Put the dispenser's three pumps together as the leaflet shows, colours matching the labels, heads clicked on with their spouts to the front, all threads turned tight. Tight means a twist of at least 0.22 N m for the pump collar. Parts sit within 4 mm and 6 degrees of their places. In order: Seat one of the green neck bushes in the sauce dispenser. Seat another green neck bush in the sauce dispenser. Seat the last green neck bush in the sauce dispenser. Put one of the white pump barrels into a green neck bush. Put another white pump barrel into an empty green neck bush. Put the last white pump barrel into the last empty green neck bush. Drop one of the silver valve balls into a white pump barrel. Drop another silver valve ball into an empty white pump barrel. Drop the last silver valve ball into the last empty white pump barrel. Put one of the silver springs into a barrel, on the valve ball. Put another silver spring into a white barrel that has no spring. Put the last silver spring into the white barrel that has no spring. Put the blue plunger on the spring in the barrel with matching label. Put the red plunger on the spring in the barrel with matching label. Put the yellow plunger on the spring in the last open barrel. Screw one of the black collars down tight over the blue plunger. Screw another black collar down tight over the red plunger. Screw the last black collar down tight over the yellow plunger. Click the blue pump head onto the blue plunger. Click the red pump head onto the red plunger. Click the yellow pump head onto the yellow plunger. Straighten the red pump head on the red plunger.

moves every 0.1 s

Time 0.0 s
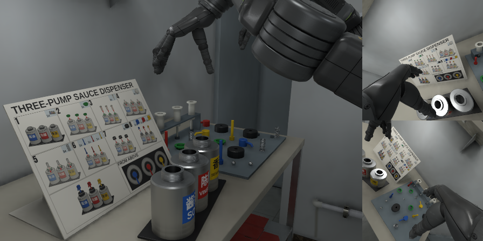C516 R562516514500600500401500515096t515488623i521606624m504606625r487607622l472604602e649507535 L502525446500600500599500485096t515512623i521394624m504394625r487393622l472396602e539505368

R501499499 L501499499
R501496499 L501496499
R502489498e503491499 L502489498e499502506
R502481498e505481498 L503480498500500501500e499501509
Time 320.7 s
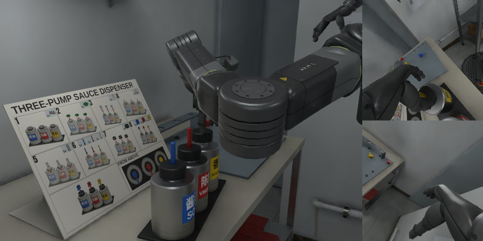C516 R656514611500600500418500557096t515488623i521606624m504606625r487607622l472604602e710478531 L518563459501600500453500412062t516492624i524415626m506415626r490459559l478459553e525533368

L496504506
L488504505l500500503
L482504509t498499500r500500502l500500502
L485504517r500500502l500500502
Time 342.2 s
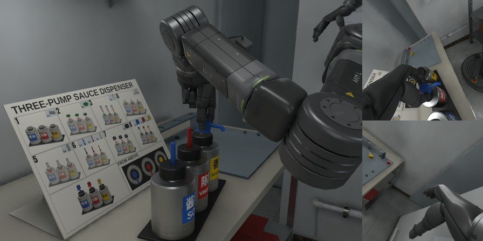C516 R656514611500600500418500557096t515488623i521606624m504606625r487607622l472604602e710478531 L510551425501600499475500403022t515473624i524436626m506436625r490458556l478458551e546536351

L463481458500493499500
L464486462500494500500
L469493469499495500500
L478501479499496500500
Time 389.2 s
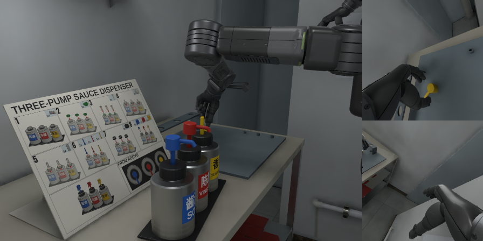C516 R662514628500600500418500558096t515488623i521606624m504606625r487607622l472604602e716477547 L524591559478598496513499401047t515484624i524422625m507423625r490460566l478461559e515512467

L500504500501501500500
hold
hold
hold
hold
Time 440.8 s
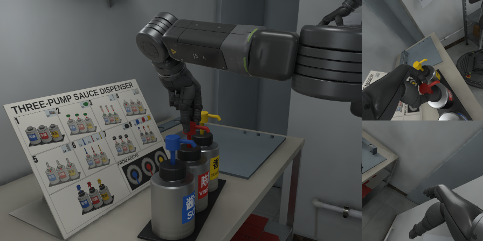C516 R662514627500600500418500558096t515488623i521606624m504606625r487607622l472604602e715478547 L505555433505600499466501406023t514475625i525438626m506436625r490457556l478458551e550513365

Lt500501500i501499500m500499500
Lt500501500i500499500m500498500r500501500
Lt500502500i500498500m499498500
Lt500502500i500497500m500497500
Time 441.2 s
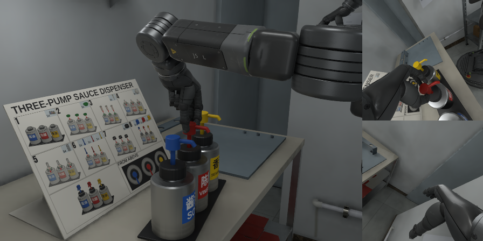C516 R662514627500600500418500558096t515488623i521606624m504606625r487607622l472604602e715478547 L505554433505600499466501406028t514477625i525436626m506434626r490458556l478458551e550513365

Lt501507500i499489499m500492500r500501502l501502502
Lt501509500i499486499m500489500r500501506l501502505
Lt501505500i499490499r500501505l500501504
Lm500496500l500501503
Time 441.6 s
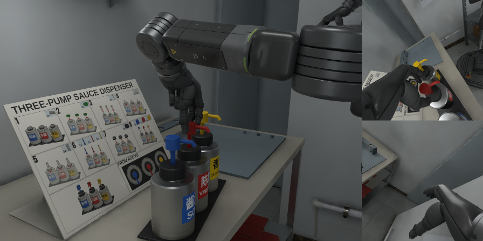C516 R662514627500600500418500558096t515488623i521606624m504606625r487607622l472604602e715478547 L505554433505600499466501406047t515485625i524423625m506423626r490459561l479460555e551513365

Lr500500502
Lr500500502l500500502
Ll500500502
Lr500500502
Lr500500502l500500502
Lr500500502
Lr500500502
L500497501t500502500i499497500m501497500l501500501
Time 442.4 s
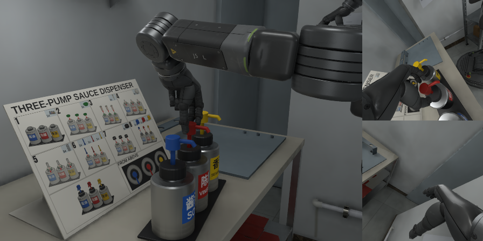C516 R662514627500600500418500558096t515488623i521606624m504606625r487607622l472604602e715478547 L505554433505600499466501406046t515484625i524423625m506423626r490459565l478461559e551513365

L500486501t500506500i499493500m501493500
L501473501m500493500
L501463501i500496500
L501459501
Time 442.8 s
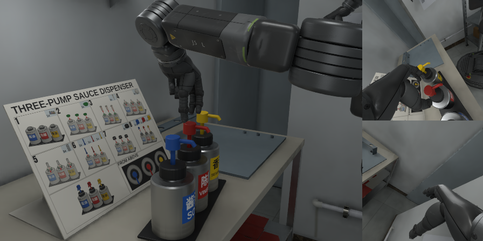C516 R662514627500600500418500558096t515488623i521606624m504606625r487607622l472604602e715478547 L505548433505600499466501406058t515489625i523416625m506416626r490459566l479461559e550510365

L501462501
L501469501
L500482501
L500493501
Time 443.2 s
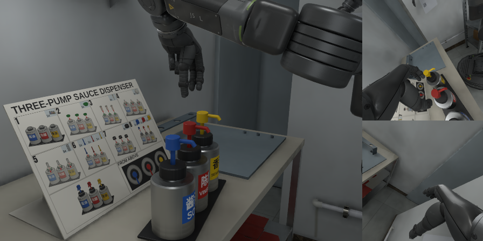C516 R662514627500600500418500558096t515488623i521606624m504606625r487607622l472604602e715478547 L505533433505600499466501406059t515490625i523416625m506416626r490459566l479461559e548507367

hold
hold
hold
hold
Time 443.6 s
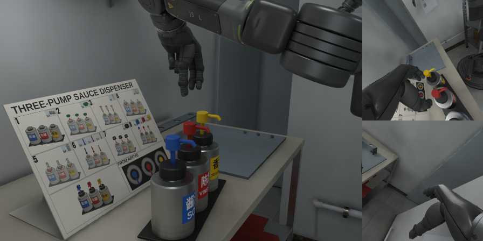C516 R662514627500600500418500558096t515488623i521606624m504606625r487607622l472604602e715478547 L505533433505600499466501406059t515490625i523416625m506416626r490459566l479461559e548507367

L501499501
hold
hold
hold
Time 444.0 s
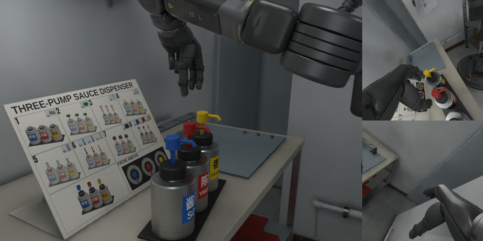C516 R662514627500600500418500558096t515488623i521606624m504606625r487607622l472604602e715478547 L505533433505600499466501406059t515490625i523416625m506416626r490459566l479461559e548507367

done
